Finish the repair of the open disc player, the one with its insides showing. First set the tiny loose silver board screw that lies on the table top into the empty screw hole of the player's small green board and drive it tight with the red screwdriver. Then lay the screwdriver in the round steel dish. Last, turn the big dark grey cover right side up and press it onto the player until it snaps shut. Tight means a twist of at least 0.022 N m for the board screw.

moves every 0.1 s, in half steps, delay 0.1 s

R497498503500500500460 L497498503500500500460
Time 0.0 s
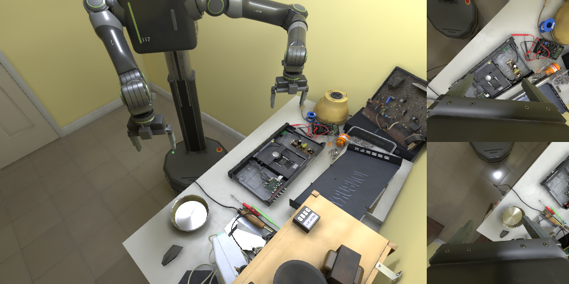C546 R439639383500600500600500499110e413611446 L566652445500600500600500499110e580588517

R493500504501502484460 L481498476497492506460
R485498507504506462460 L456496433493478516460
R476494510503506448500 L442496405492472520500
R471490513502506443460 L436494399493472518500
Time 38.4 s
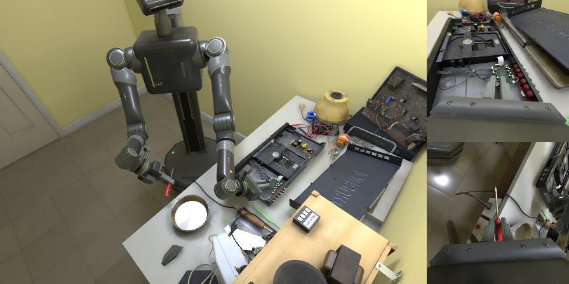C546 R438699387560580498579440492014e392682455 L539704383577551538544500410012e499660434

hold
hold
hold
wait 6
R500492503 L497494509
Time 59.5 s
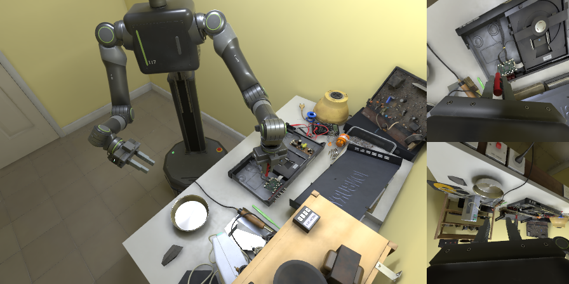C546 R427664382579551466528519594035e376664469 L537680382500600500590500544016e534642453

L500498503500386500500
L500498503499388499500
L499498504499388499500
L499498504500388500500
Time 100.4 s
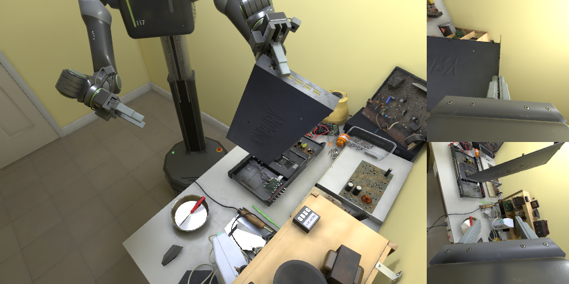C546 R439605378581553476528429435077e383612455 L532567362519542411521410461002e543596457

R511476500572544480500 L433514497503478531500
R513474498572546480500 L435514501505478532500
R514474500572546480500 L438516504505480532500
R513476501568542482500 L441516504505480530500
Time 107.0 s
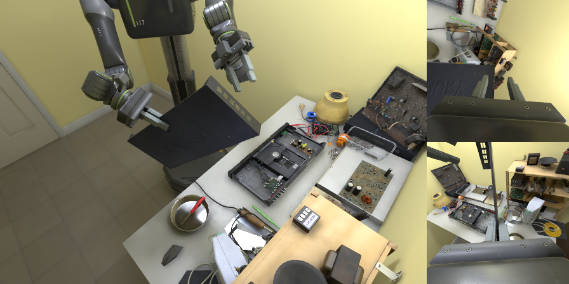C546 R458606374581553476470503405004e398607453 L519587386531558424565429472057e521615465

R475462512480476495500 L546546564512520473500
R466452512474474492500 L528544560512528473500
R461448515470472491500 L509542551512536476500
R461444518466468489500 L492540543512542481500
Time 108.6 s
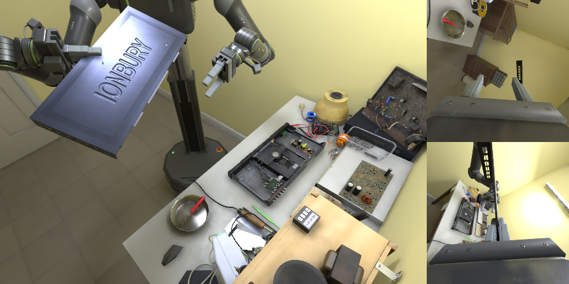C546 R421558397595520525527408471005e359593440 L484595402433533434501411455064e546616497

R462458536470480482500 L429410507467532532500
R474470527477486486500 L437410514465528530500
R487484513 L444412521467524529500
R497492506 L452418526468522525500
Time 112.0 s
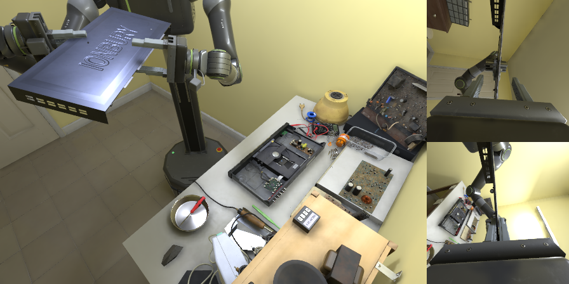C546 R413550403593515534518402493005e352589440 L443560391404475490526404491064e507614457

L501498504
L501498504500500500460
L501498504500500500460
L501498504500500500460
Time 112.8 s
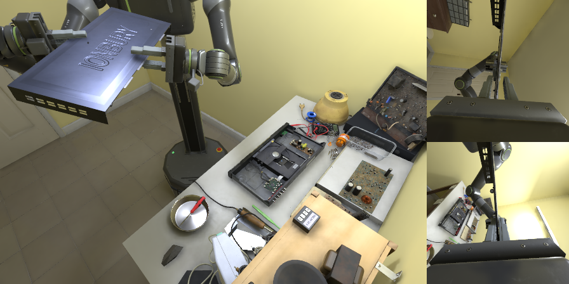C546 R414550403593515534518402493005e352589440 L443560391404475489526404491024e507614457

hold
hold
hold
hold
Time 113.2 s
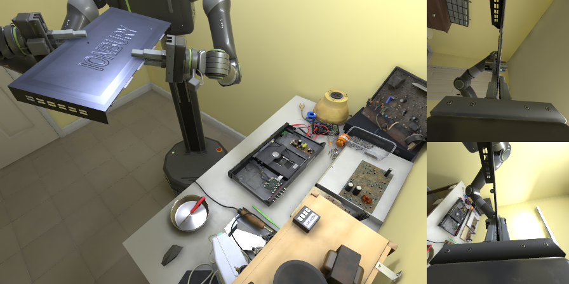C546 R414550403593514533518402492005e352589440 L443560391404474489527404491005e507614457

hold
hold
hold
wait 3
R501496504499500501540
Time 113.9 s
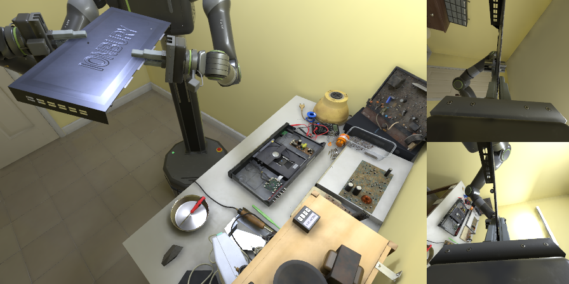C546 R414550403593514533518402492005e352590440 L443560391404473489528404491004e507614458

R501496504499500501540
R501496504497500500540
R501496504499500499540
R501498504500500500535
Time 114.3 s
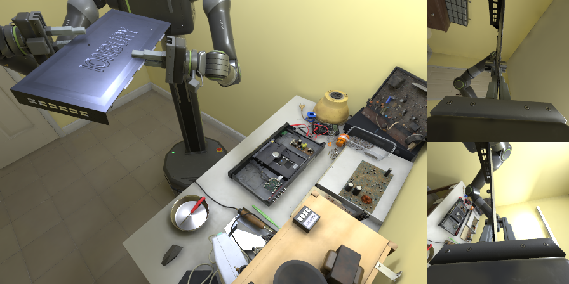C546 R414550403593515533518402493034e352589440 L443561391404475490526404490004e507614458

hold
hold
hold
hold
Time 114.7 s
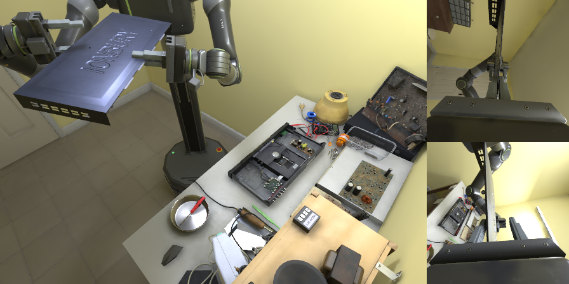C546 R414550403593515533518402493055e352589440 L443560391403477489524403491004e507614457

hold
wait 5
R501500504
hold
R501498504
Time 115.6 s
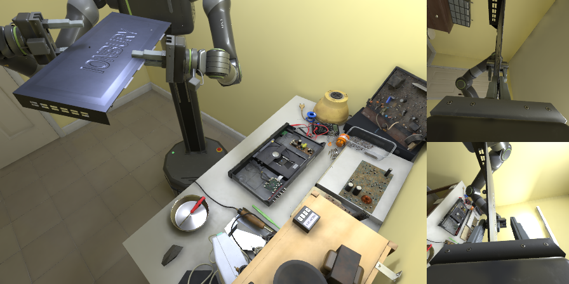C546 R414550403593515533518402493055e352589440 L443560391403476490525404491004e507614457

hold
R497496503
R470492493
R439488483
R423484479
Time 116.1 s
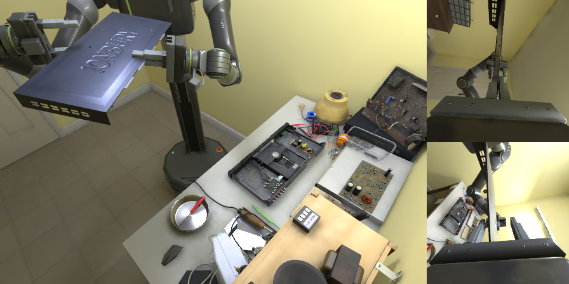C546 R407549401593515533519402493055e348586440 L443560391403476490525404491004e507614457

R420480481 L500498503500498503500
R423474487 L506512503499490499500
R429470493 L517532503497482492500
R458478498 L531556499497468483500
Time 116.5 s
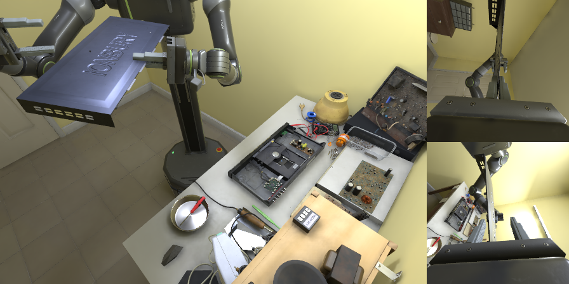C546 R389544397593515533518402493055e339577440 L444564390404481482521402494004e509616461

L541576498497456477500
R506498506 L552584498498452476500
L559582496498450476500
L565576496502450477500
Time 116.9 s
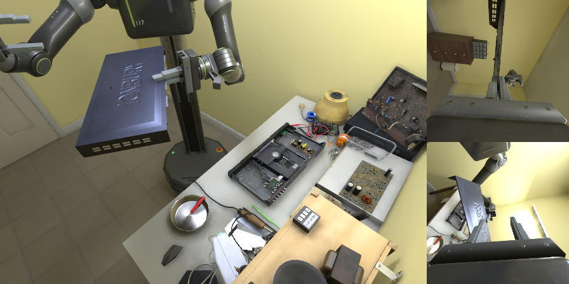C546 R388543397593515533518402493055e338575440 L456583389415500447500400499004e512624478

L569570497504450479500
L576566499504448482500
L583562503507446484500
L591558507508446486500
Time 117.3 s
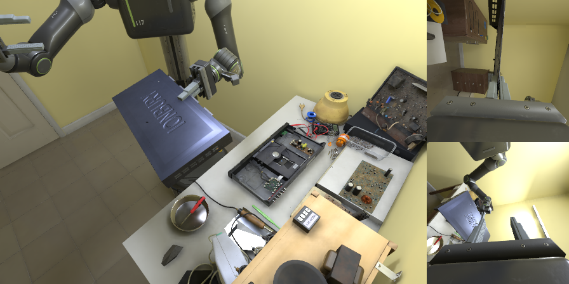C546 R388543396593515533518402493055e338575440 L473599388445517418485402490004e511630495

L595554511508448489500
L598552514507448493500
L598550520507448496500
L598548525507448496500
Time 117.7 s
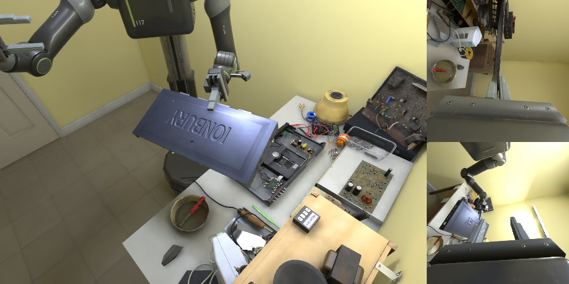C546 R388543396593515533518402493055e338575440 L495612391485527405483405475004e508632508

L598546528506448497500
L597544535504446499500
L597544541503446500500
L595542545500446500500
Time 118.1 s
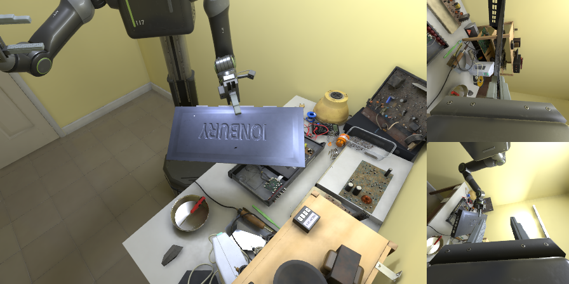C546 R388543396593515533518402493055e338575440 L517622399525533409494407465004e505632517

L591540549496446499500
L590540557493446499500
L589538561489446497500
L585532565483446495500
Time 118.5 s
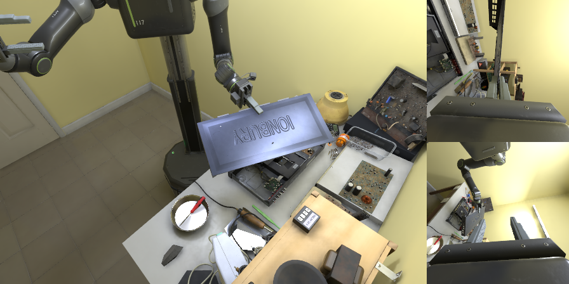C546 R388543396593515533518402493055e338575440 L537631411561529426507405469004e503632523

L577528567477446492500
L560520558476456490500
L542510546477468489500
L527504532481478490500
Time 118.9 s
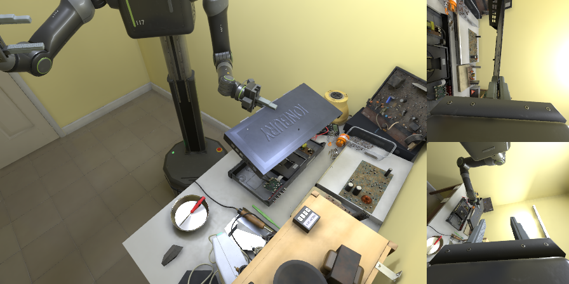C546 R388543396593515533518402493055e338575440 L549636422582516445509402485004e502632526

L517502522487486493500
L507498513491494497500
L503496506
hold
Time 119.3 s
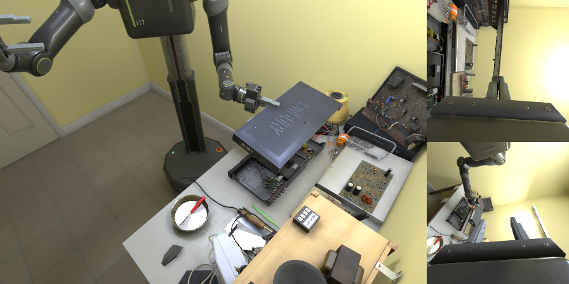C546 R388543396593515533518402493055e338575439 L552637426587510452507401493004e502631526

hold
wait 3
L500494503
hold
hold
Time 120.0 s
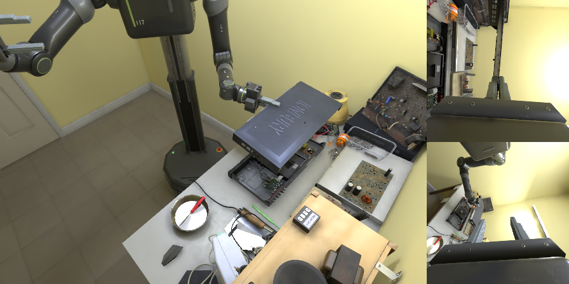C546 R388543396593515533518402493055e338575440 L553637426587510452507401493004e503631526

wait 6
R500500503 L501498501
R500508503e504506496 L501504501e500508492
R501520504e504518496 L500516503e498522493
R500530506e504532496 L500528503e498536493
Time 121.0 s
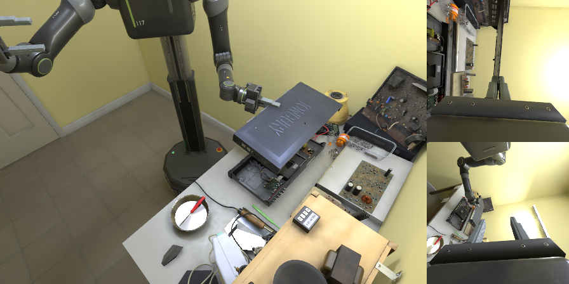C546 R388545396593515533518402493055e338576440 L553638426587510452507401493004e503632526

R499540504e504538496 L500538503e500542494
R500548503e504544499 L500546503497500497500e498542493
R500548503e504544499 L500544503e498542493
R501544504e506542497 L500540503e498542493
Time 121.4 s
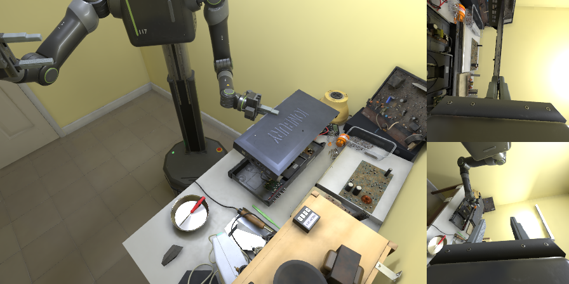C546 R388555396593515533518402493055e338585440 L553649426587510452507401493004e502640526

R500540506e504538496 L500538503e500542494
R499538504e504538496 L500536503e500542494
R500540503e504538496 L500536503e500542494
R500536503e504536496 L501534501e500542494
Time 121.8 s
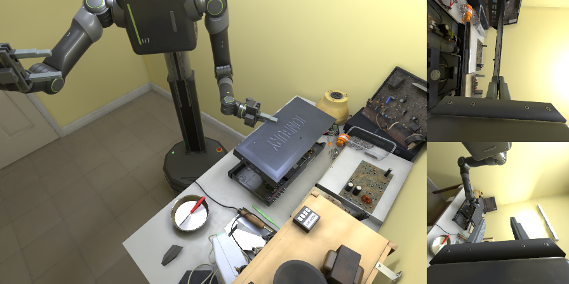C546 R388564396593515533518402493055e338595440 L553658426587510452507401493004e502650526

R501538504e504538496 L501536501e500542494
R501538504e504538496 L500536503e500542494
R500538503e504538496 L500534503e500542494
R499540504e504538496 L500536503e500542494
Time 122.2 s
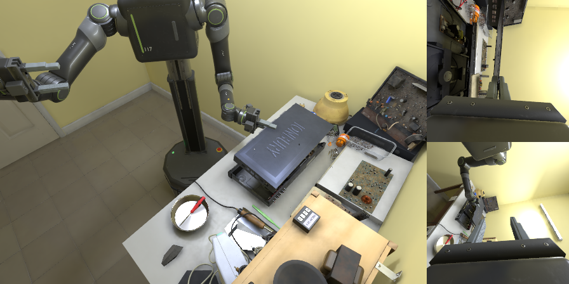C546 R388575396593515533518402493055e338606440 L553668426587510452507401493004e502661526

R499538504e503538497 L500536503e500542494
R500538503e504538496 L499536501e500542494
R501536504e504536496 L500532503e500542494
R501528504e504532493 L501524501e501542493
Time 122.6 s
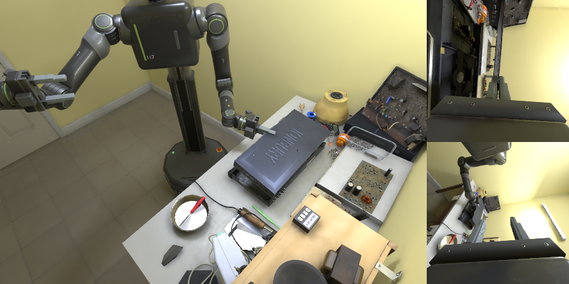C546 R388584396593515533518402493055e338615440 L552677426587510452507401493004e502670526

R500514503e503518494 L501512501e501528493
hold
L500496503
R500500506
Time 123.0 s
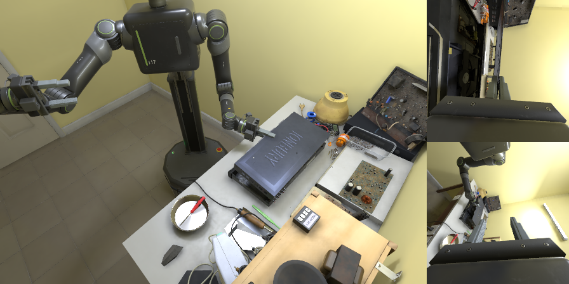C546 R388585396593515533518402493055e338617439 L553679426587509452507400493004e503674526

hold
hold
hold
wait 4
L500508500500502494500
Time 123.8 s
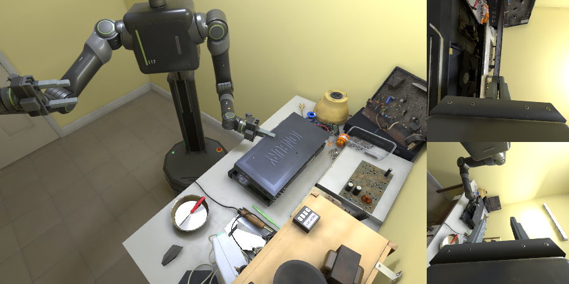C546 R388585396593515533518402493055e338617439 L553679426587510452507401493004e503674526

L499518499500506492500
L499520499
L501516501
L503510503
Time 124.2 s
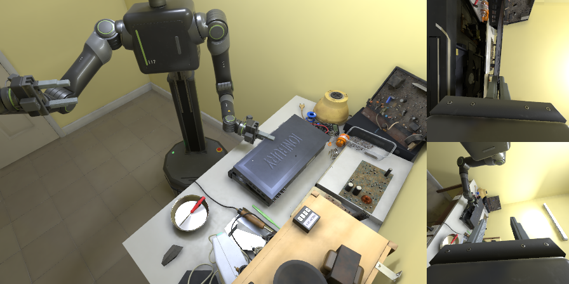C546 R388585396593515533518402493055e338617439 L552683425586508450504400492004e503674526

L503504506499500499500
L503502506
L504500507
L503504506496498499500
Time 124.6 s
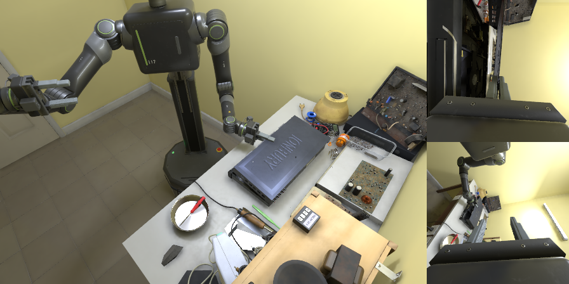C546 R388585396593515533518402493055e338617439 L553685426586508449504400491004e503673527

L501506504494498500500
L500508503
L501508501497498500500
L501512501
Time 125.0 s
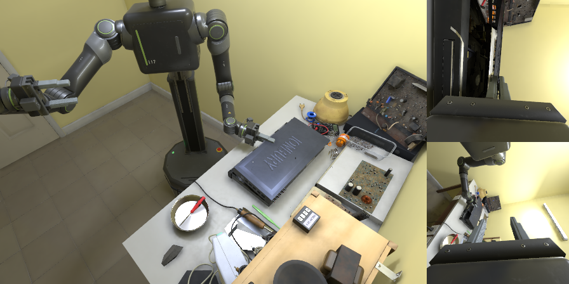C546 R388585397593515533518402493055e338617439 L553688426586509450506400493004e503673527

L499516501497500497500
L497516503
L497514503
L497512503496500496500
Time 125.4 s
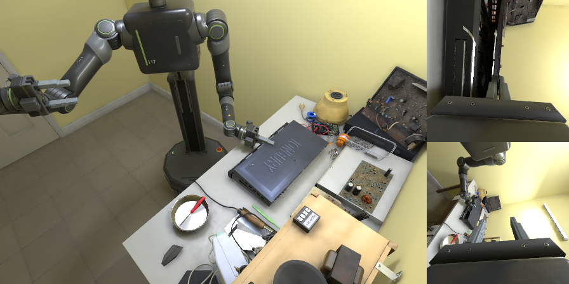C546 R388585397593515533518402493055e338617439 L553692426586508450506400494004e502674526

L496512504
hold
L500498503
hold
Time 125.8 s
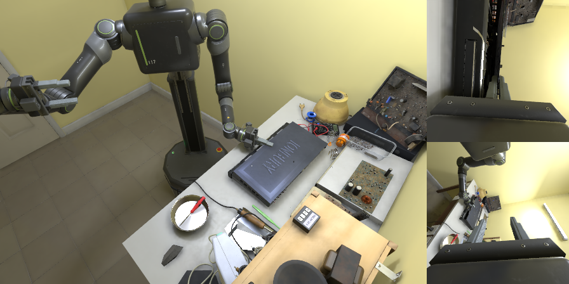C546 R388585396593515533518402493055e338617439 L552694426586507450505400494004e502674526

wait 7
L501494501499500499510
hold
L500494503
hold
